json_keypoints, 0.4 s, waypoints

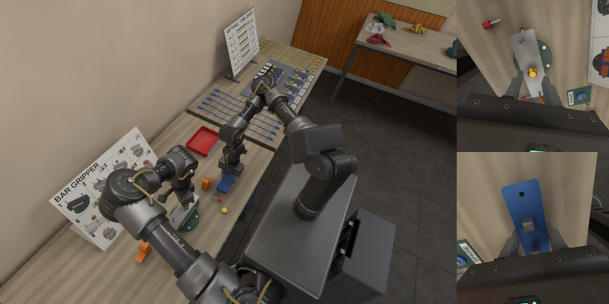R 382 -286 836, 0 0 -100, -100 -3 0, 52. L 448 -14 937, 0 -1 -100, 88 -47 0, 39. Base. Camera 103 384 1886, 27 -59 -76, -86 -50 9
{"right": {"points": [382.0, -286.2, 956.2, 418.0, -284.8, 836.2, 346.3, -287.3, 836.1]}, "left": {"points": [447.9, -13.7, 1056.5, 473.7, -28.1, 936.6, 421.7, -0.7, 936.5]}, "base": [0.0, 0.0, 0.000]}

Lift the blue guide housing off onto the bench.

{"right": {"points": [381.5, -285.7, 958.2, 413.5, -284.7, 838.3, 350.8, -287.3, 838.0]}, "left": {"points": [446.8, -12.0, 1056.5, 472.7, -26.3, 936.6, 420.7, 1.0, 936.5]}}
